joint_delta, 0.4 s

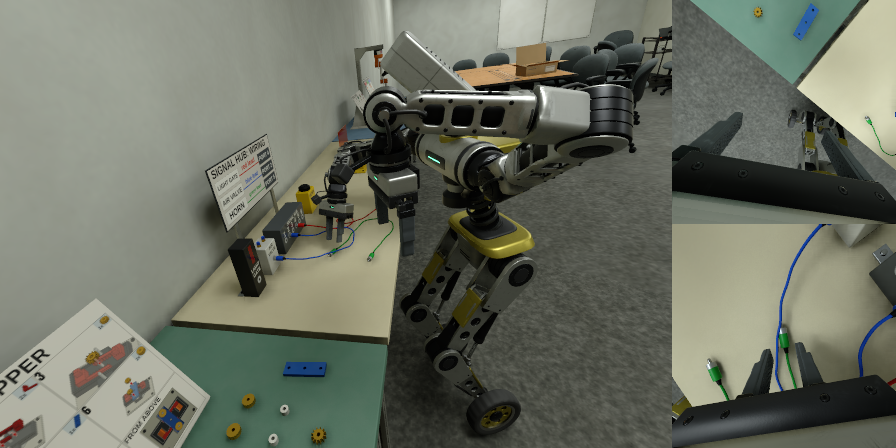R joints 75 42 -80 117 70 -77 33, 430 -91 55, 25 23 -94, 66 -75 0, 32. L joints -12 125 29 96 126 -98 22, 374 369 306, 0 0 -100, 0 -100 0, 110. Torso joints 355. Base. Camera 535 848 599, -11 -88 -46, -97 20 -14

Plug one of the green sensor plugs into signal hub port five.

R505473475438556426470500
